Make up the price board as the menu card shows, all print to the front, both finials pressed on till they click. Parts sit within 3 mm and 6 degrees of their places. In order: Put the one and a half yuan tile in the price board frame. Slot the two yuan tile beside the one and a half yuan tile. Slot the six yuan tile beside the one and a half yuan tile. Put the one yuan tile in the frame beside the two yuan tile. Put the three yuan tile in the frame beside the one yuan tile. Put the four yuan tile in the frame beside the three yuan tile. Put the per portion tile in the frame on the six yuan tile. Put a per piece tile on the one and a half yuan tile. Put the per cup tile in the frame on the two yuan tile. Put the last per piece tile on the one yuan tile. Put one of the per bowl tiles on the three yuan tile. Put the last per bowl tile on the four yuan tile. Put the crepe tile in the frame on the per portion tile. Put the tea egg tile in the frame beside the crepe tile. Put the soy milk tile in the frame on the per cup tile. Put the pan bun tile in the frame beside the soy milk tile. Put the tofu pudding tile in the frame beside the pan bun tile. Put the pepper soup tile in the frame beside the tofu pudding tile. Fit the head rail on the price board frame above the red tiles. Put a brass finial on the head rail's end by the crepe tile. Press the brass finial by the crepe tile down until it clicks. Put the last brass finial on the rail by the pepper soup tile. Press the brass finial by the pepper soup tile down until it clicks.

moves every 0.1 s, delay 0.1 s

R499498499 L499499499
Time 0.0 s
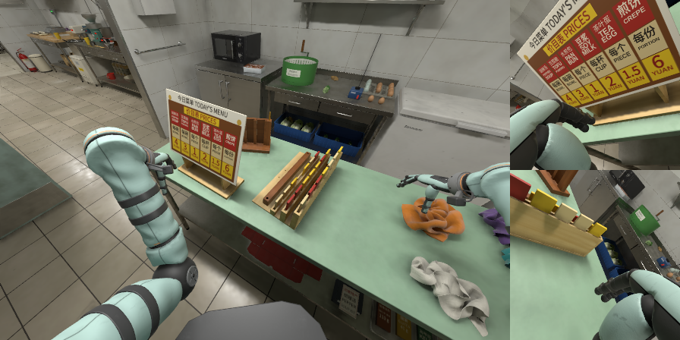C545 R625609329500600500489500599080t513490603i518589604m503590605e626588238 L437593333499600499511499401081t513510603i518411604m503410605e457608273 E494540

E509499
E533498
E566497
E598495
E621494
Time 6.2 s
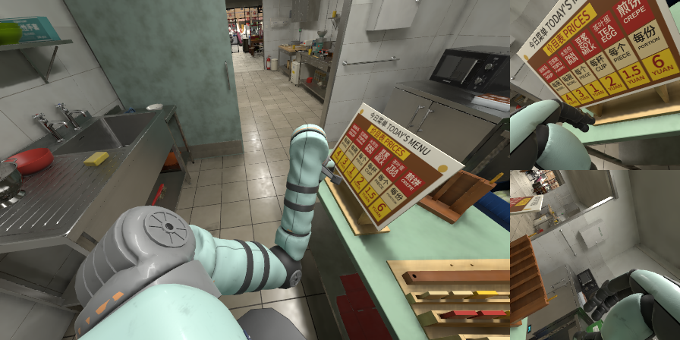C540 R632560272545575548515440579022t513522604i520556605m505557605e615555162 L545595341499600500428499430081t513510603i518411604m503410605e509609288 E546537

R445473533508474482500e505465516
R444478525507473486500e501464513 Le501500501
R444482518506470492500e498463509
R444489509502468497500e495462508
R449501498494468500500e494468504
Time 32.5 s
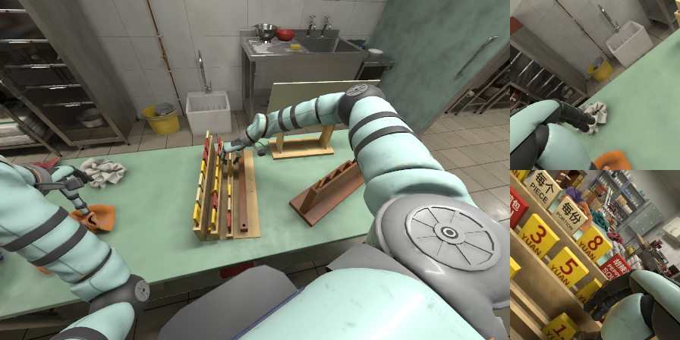C550 R480627364485599499402485492022t513522604i520556605m505557605e561547336 L403591303500600499548499412081t513510603i518411604m503410605e439607252 E471546

R499498499
R499500499t500503500i500499500m500498500
R498508498t500505500i500496500m500496500
R498516498500501500500m500496500
R499515499t500504500i500496500m500496500
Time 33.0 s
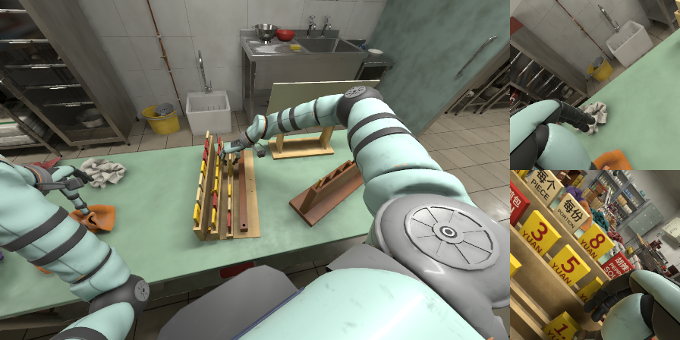C550 R480630364485599499402485492016t513525604i520554605m505554605e560551336 L403591303500600499548499412081t513510603i518411604m503410605e439607252 E471546

R499510499t500504500i500496500m500495500
R499504498t500504500i500496500
R500500498t500504500i500496500m500495500
Rt500504500i500496500m500495500
Rt500499500i500495500m500501500
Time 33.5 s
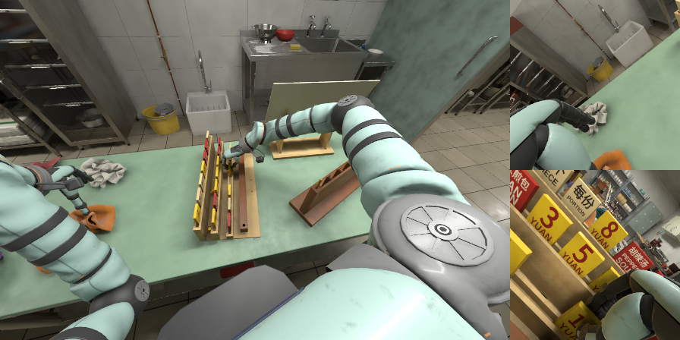C550 R479634364484599499402484493006t513530605i520549605m505549605e559553336 L403591303500600499548499412081t513510603i518411604m503410605e439607252 E471546

R500497499t500503499i500499500m500499499
R500493499t501508497i499499499m500497498
R500486499t501513496i499497498m500494498
R500473498t501513496i499495498m500494498
R500461498500499500500
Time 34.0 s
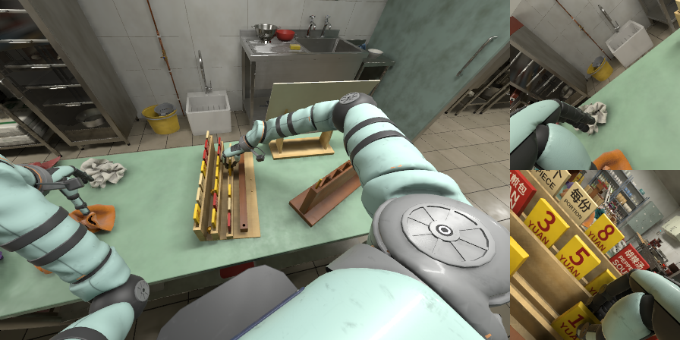C550 R480630364485599499401485493004t513531604i520548605m506547605e561548336 L403591303500600499548499412081t513510603i518411604m503410605e439607252 E471546

R503449497500497500500m499494497
R506439497500495499500
R511435495500493499500
R516434494500489499500
R523438492499484499500
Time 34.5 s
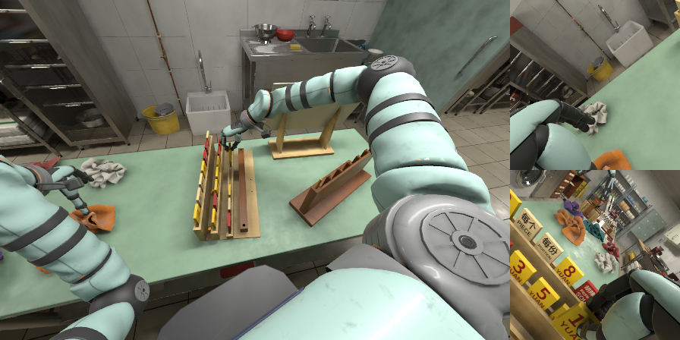C550 R483600363485599498402485484003t513531604i520548605m505547605e568528332 L403591303500600499548499412081t513510603i518411604m503410605e439607252 E471546

R530443489499479498500
R538451487500474498500
R544461486500470498500
R548473485500467497500
R551483483501465497500
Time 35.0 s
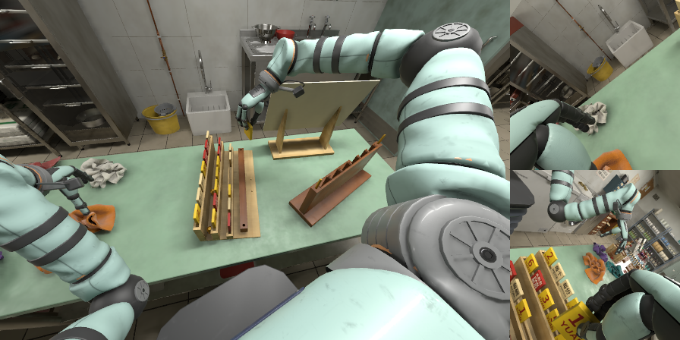C550 R501576357489599494416487447003t513531604i520548605m505547605e576521327 L403591303500600499548499412081t513510603i518411604m503410605e439607252 E471546

R552492483501464497500
R552499483501464497500
R552505482501464497500
R551510482501465498500e510495492
R551515483501465498500
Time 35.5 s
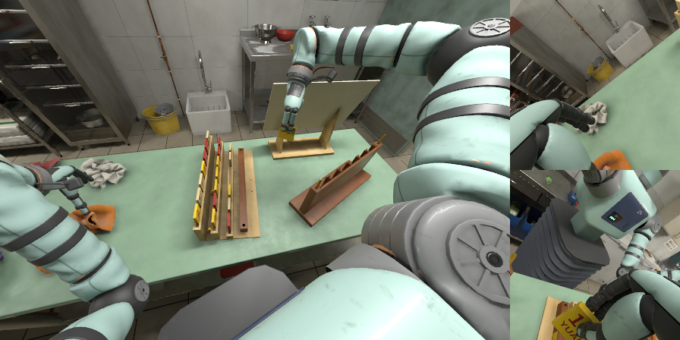C550 R533574348497600493472493404003t513531604i520548605m505547605e586518321 L403591303500600499548499412081t513510603i518411604m503410605e439607252 E471546

R551518483501465498500
R551521483501465498500
R550523483502466499500
R546524484502469499500
R541523486501472499500
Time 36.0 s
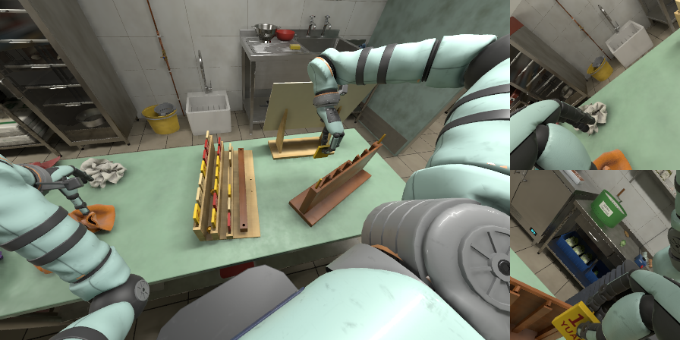C550 R558584340500600496530496405003t513531604i520548605m505547605e595519314 L403591303500600499548499412081t513510603i518411604m503410605e439607252 E471546

R529517490501479499500e516510489
R517510493501487499500e511509493
R508504496500494499500
R502500498
hold
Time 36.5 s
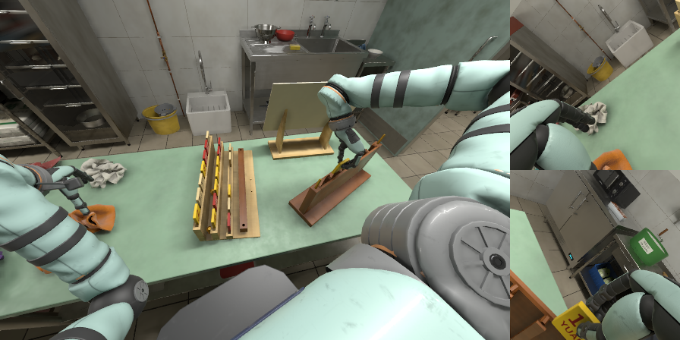C550 R572593336502600498559497419003t513531604i520548605m505547605e603523309 L402591303500600499548499412081t513510603i518411604m503410605e438607252 E471546

hold
R499500499495497497500
R498501501492495495500
R498502501494496497500
R499503499
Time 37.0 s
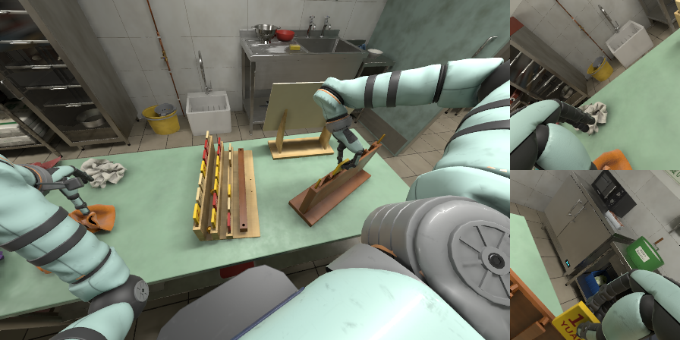C550 R571594337507599491562488423003t513531604i520548605m505547605e598522313 L402591303500600499548499412081t513510603i518411604m503410605e438607252 E471546

R500505498
R501506498
R500509498
R499512499
R499512499t500511496i498494498
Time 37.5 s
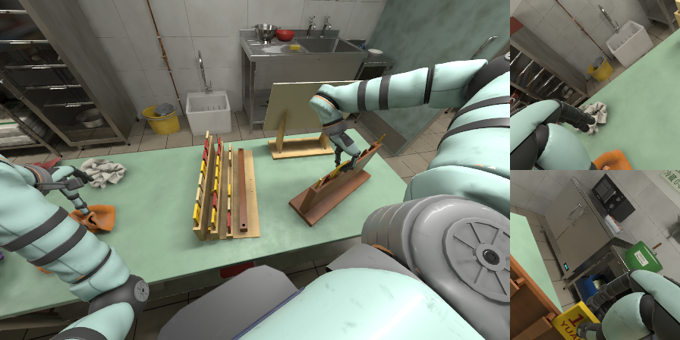C550 R571599337507599489563488423003t513531604i520548605m505547605e597524315 L402591303500600499548499412081t513510603i518411604m503410605e438607252 E471546

R499510499
R500505498
hold
hold
hold
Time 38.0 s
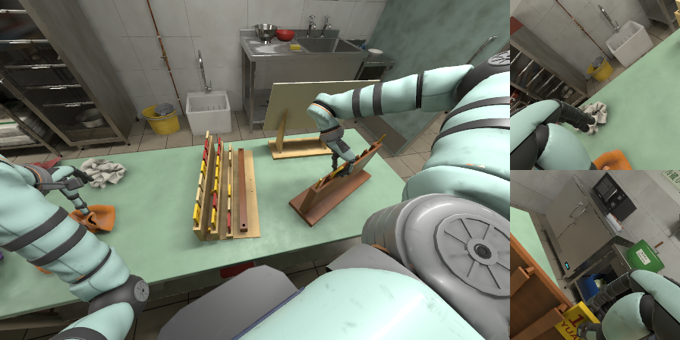C550 R572603336507599489563488423003t513531604i519548605m505547605e597525315 L402591303500600499548499412081t513510603i518411604m503410605e439607252 E471546

Rt500508497i500495498m500496498
R499497499t500503499i500498499m500499499
R499496499t500499500i500501500m500501500
R500494499t500499500i499502500m500502500
R500492498t500499500i499502500m500502500
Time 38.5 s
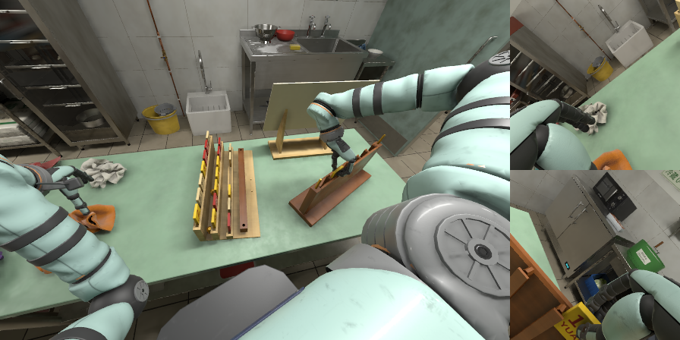C550 R571603337507599490563488423005t513530604i520548605m505548605e597525315 L402591303500600499548499412081t513510603i518411604m503410605e439607252 E471546

R499488498t500498500i500503500m500502500
R497480498501502500500t500495500i500506500m500506500
R490473496501505499500t500494500i501506500m500507500
R473474490502515498500t500495500i501505500
R455480485503525496500
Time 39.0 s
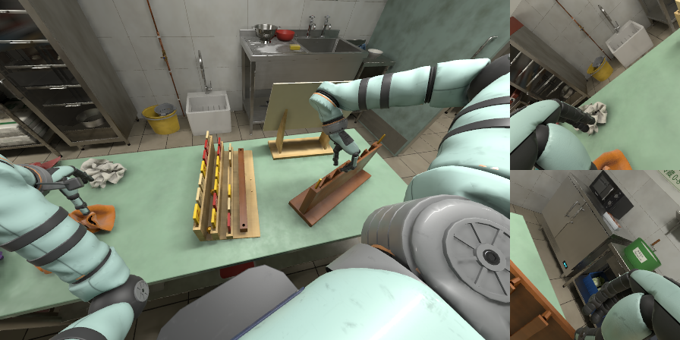C550 R568593336507599491557489419018t513524605i519555605m505555605e597522314 L402591303500600499548499412081t513510603i518411604m503410605e438607252 E471546

R446488484503530495500
R444494483503531495500
R444499483503532495500e482504515
R444502482502532495500e480503515
R444503482501532495500
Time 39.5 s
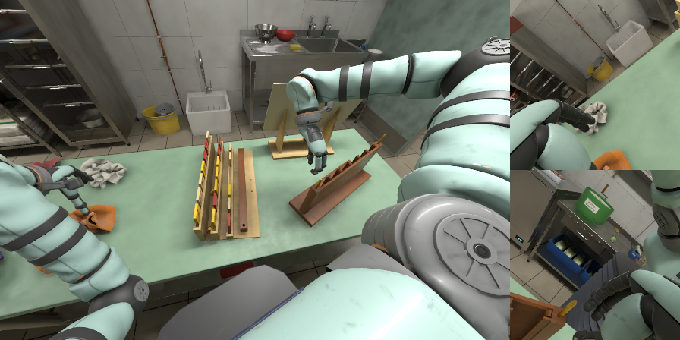C550 R539589327513599493504492400021t513522605i520557605m505556605e588523322 L403591303500600499548499412081t513510603i518411604m503410605e439607252 E471546

R444504483501532496500
R443506483500532496500
R444508483499532495500
R444509483498532495500
R444509483498532496500e476506511
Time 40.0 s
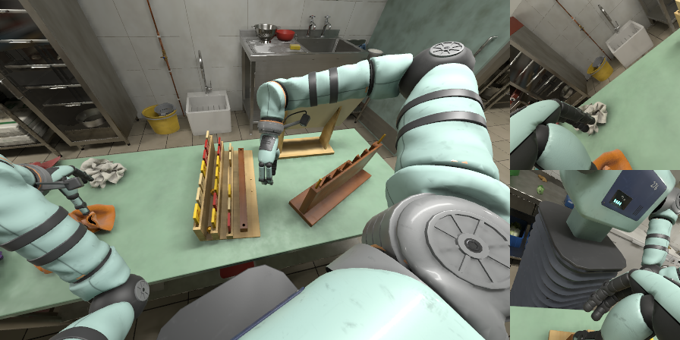C550 R509593319519597484447496415021t513522605i520557605m505556605e575528330 L403591303500600499548499412081t513510603i518411604m503410605e439607252 E471546

R445511483497532497500
R445512484497532497500
R446514484496532497500
R447515484496531497500
R450517485495529498500
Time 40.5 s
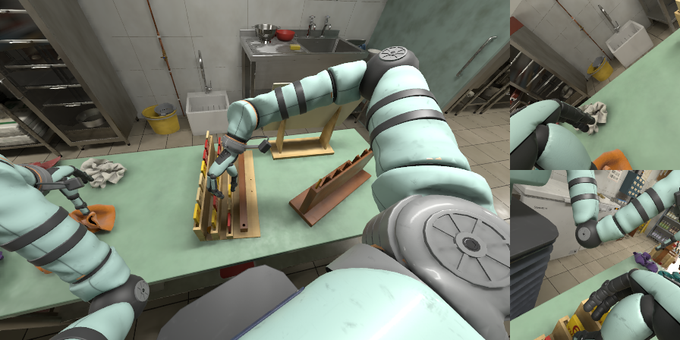C550 R482599311515594470412499453022t513522605i520557605m505556605e562531334 L403591303500600499548499412081t513510603i518411604m503410605e439607252 E471546

R457518486496526500500
R470516490498518500500
R484512494499510501500e479497499
R494507497499505501500e489498499
R499502498e496501500
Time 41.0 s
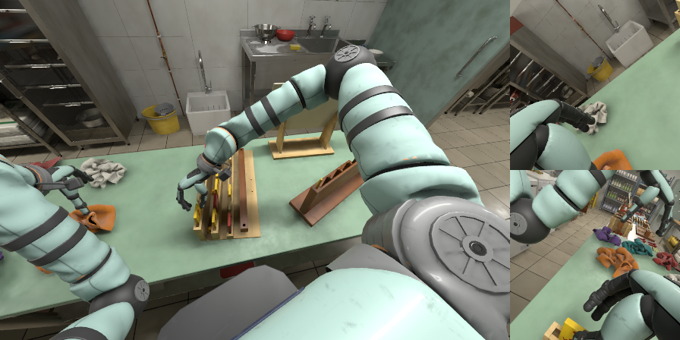C550 R462609305504591460400501491022t513522605i520557605m505556605e545530335 L403591303500600499548499412081t513510603i518411604m503410605e440607252 E471546

Re499501500
hold
hold
hold
hold
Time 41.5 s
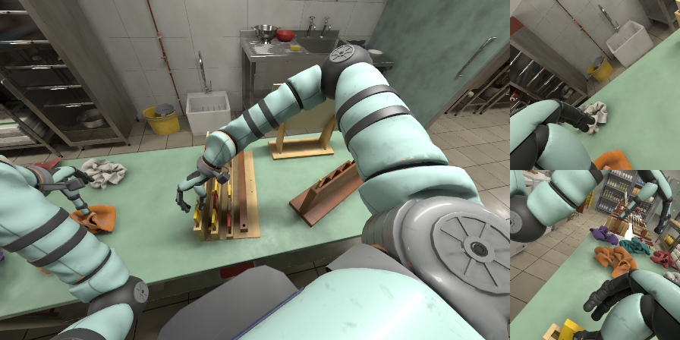C550 R462610305504591459400500492022t513522605i520557605m505556605e544530335 L403592303500600499548499412081t513510603i518411604m503410605e439608252 E471546

R500508499t500506500i500495500m500495500
R500517498
R501516498i500495500m500495500
R500510499t500505500i500495500m500495500
R500505499t500504500i500495500m500495500
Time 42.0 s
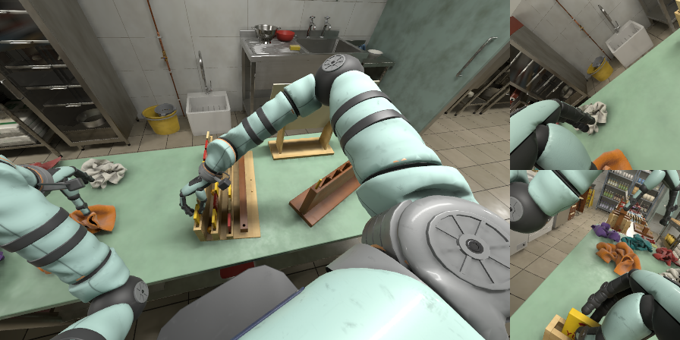C550 R462616305504591459400500492011t513528605i520552605m505551605e543534335 L403592303500600499548499412081t513510603i518411604m503410605e439608252 E471546

Rt500505500i500495500m500495500
Rt500500499i500495500m500497500
Rt500503498i499499499m500499499
R500498499t501509497i499498498m500497498
R500493499t501514496i499496498m500496498
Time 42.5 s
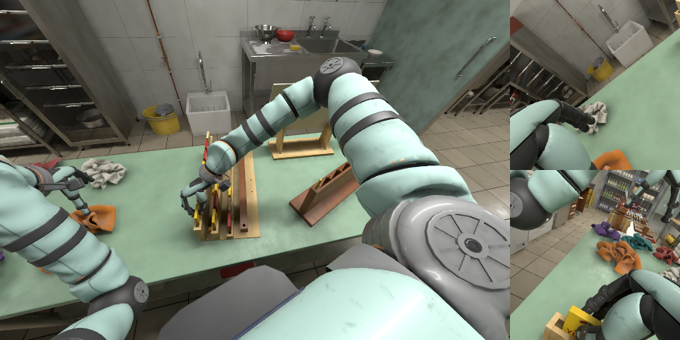C550 R462617305504591459400500492005t513529604i520547605m505547605e542535336 L403592303500600499548499412081t513510603i518411604m503410605e439608252 E471546

R503488499501499501500m499495498
R513486502501494501500i499494498
R526486507500487500500m499494497
R540487512500480499500
R549487516500475499500
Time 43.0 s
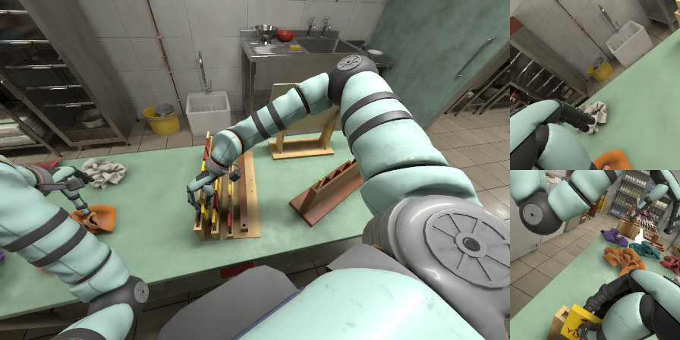C550 R473610308510592462404500474003t513532604i520548605m505548605e554535336 L403592303500600499548499412081t513510603i518411604m503410605e439608252 E471546

R554487517499472500500
R556486516499470500500
R556486516500470499500
R555486516500470498500
R556486516500470498500
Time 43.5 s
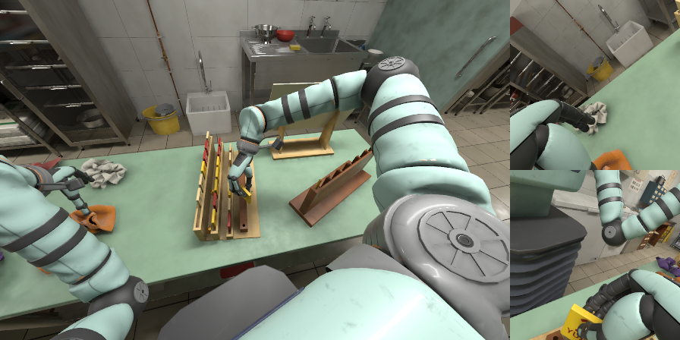C550 R503604318528592473431499428003t512531604i520547605m505547605e569533333 L403592303500600499548499412081t513510603i518411604m503410605e439608252 E471546

R556487516500470498500e512486493
R556487517500470498500e509484493
R557487517500470498500e510485492
R557487516500470498500e513484490
R557488515500470498500e514486489
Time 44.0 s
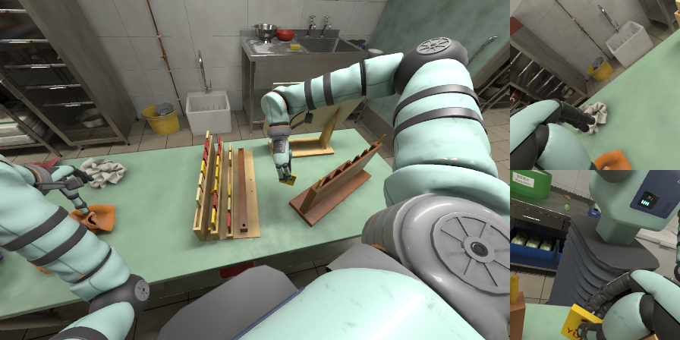C550 R532598328537592490474499403003t512531604i520547605m505547605e576525328 L403591303500600499548499412081t513510603i518411604m503410605e439607252 E471546

R557488515500470498500e515485487
R557489516500470498500e518487485
R558490516500470498500e525495483
R557492516501470498500e530501480
R554495515501471498500e529504479
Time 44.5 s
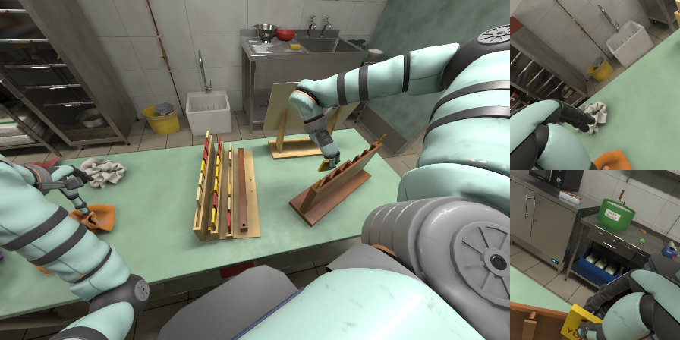C550 R567593339536592513535500406003t512531604i520547605m505547605e592520317 L403591303500600499548499412081t513510603i518411604m503410605e439607252 E471546

R548498513501475498500e527507479
R534501509501482498500e519507485
R519504505500489498500e510506493
R508502502e502502499
hold
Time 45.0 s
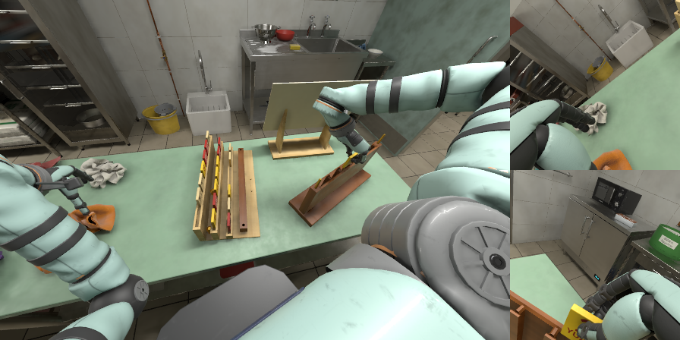C550 R583594344532592523560499420003t512531604i520547605m505547605e601523310 L402591303500600499548499412081t513510603i518411604m503410605e438607252 E471546

R500498499501500499500
hold
R500499498
R499502499499500499500
R499507501498501498500
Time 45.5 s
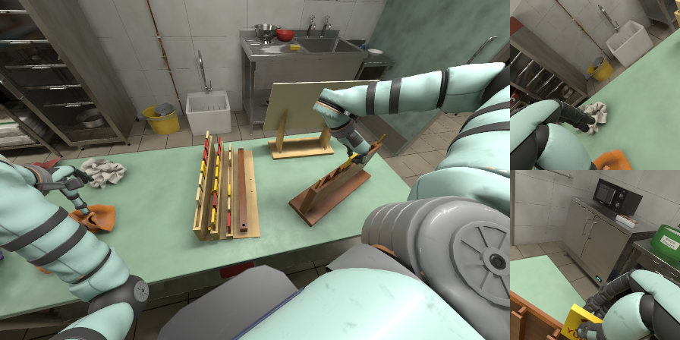C550 R583595344533592523560499420003t512531604i520547605m505547605e601523310 L402591303500600499548499412081t513510603i518411604m503410605e438607252 E471546

R499511501
R499512500
R499512498
R500511498
R500506498
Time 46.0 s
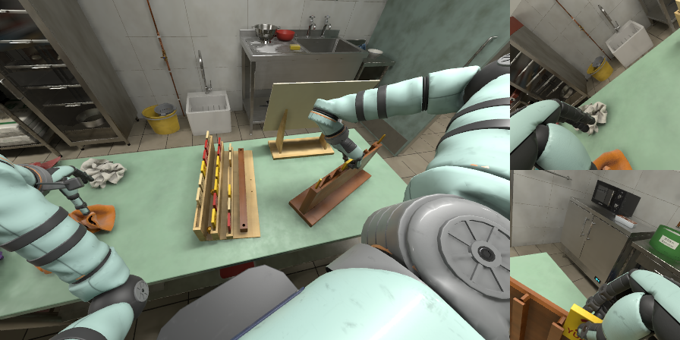C550 R583602345535591521559497419003t512531604i520547605m505547605e598525314 L402591303500600499548499412081t513510603i518411604m503410605e439607252 E471546

hold
hold
hold
hold
Rt501508497i499495498m500496498
R500497499t500503499i500498499m500499499
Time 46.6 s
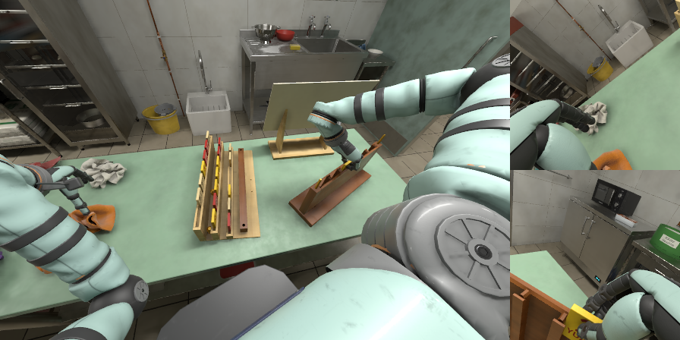C550 R583603345534591521559497419003t512531604i520547605m505547605e598525314 L402591303500600499548499412081t513510603i518411604m503410605e439607252 E471546

R500496499t500499500i500501500m500501500
R500494499t500499500i500502500m500501500
R500492498t500499500i500502500m500502500
R499488498t500498500i500503500m500503500
R496480497500502500500t500495500i500506500m500506500
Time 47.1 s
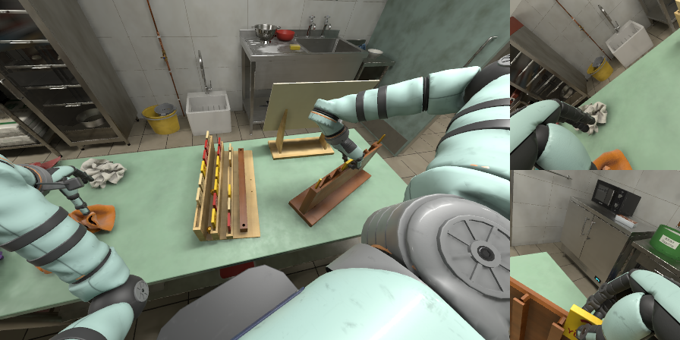C550 R583600345534591522559497419008t512529604i520550605m505550605e599524313 L402591303500600499548499412081t513510603i518411604m503410605e438607252 E471546

R490474495499506500500t500493500i500506500m500506500
R472476490499515499500
R453483485499525499500
R445492482498530499500
R443499481497531500500
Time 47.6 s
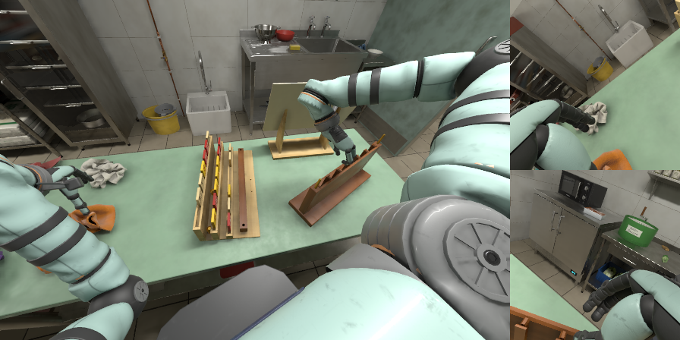C550 R565590339540591507529495404021t512522604i520556605m505556605e591523319 L402592303500600499548499412081t513510603i518411604m503410605e438607252 E471546

R444504481498531500500
R445507480498532501500e482516516
R445508480498532501500e485519514
R445509480498532501500e488522512
R445511480498532502500e491520509
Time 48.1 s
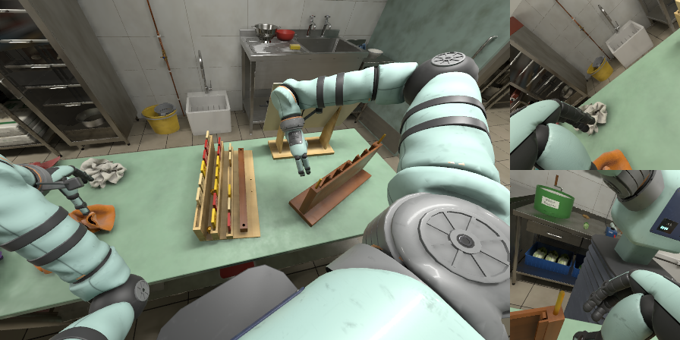C550 R535594328538591481471492405021t512522604i520556605m505556605e582532328 L403591303500600499548500412081t513510603i518411604m503410605e439607252 E471546

R446513480498532503500e492519507
R446513480498532503500
R446514480499532503500
R447516480499531503500
R447516480499531503500
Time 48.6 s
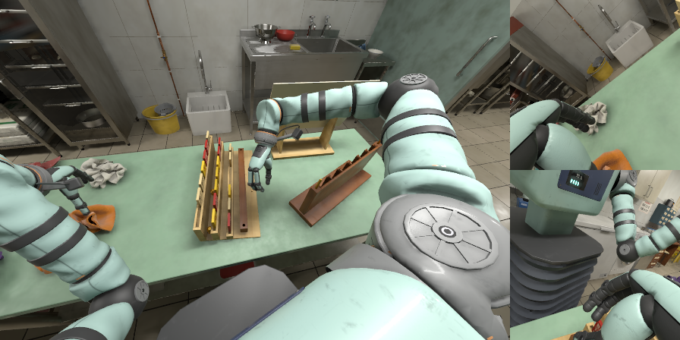C550 R505603317519591462424489436021t512522604i520556605m505556605e578542331 L403591303500600499548499412081t513510603i518411604m503410605e439607252 E471546

R447518480499532503500
R448519480499531503500
R452520481500529503500
R458521482500525503500
R471517487500518503500
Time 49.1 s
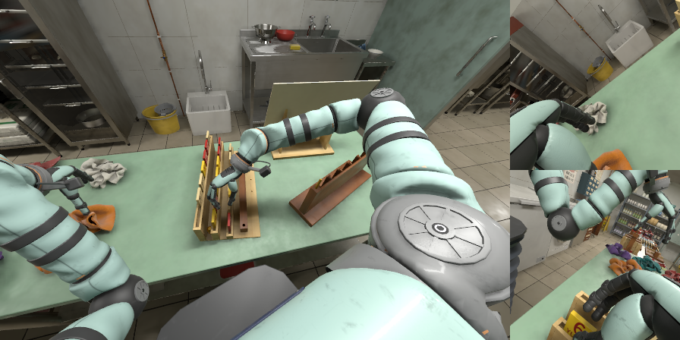C550 R478614308495590457402486483021t512522604i520556605m505556605e568549334 L403591303500600499548499412081t513510603i518411604m503410605e439607252 E471546

R484513492500510502500
R493507496500505502500
hold
hold
hold
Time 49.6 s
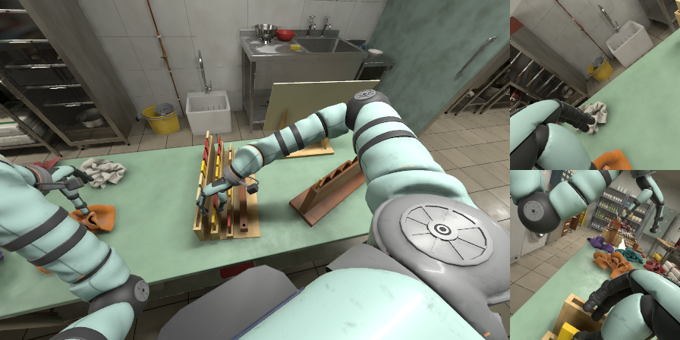C550 R473618306489590458402484492021t512522604i520556605m505556605e565550335 L403591303500600499548499412081t513510603i518411604m503410605e439607252 E471546

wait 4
R500499499
hold
hold
R500509498501500500500t501504500i500498500m500498500
R500518497t501506500i500496500m500495500
R500516498i500496500
